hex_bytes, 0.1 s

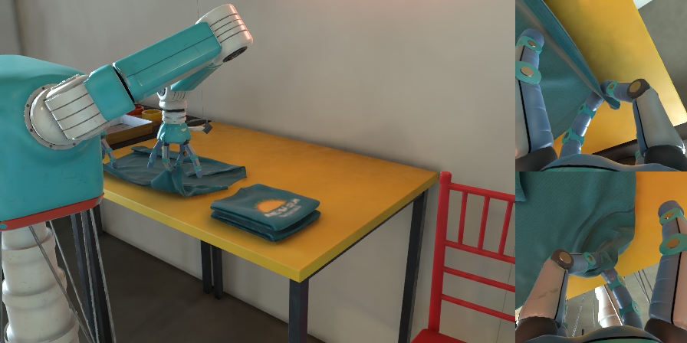R -220 466 1247, -5 100 -7, -42 -8 -90, 2, tips 0 -8 120, 75 0 122, 0 7 119, -75 0 122. L -479 504 1417, 6 100 0, -52 3 -85, 1, tips 0 8 121, 75 0 122, 0 -6 120, -75 0 122. Base. Camera 534, 0 36 93, 100 1 0

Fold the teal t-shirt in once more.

7EA86380C80E81182EFFF800800800800800800800800800800800800800800800800800800FFF800800800800800800800800800800800800800800800
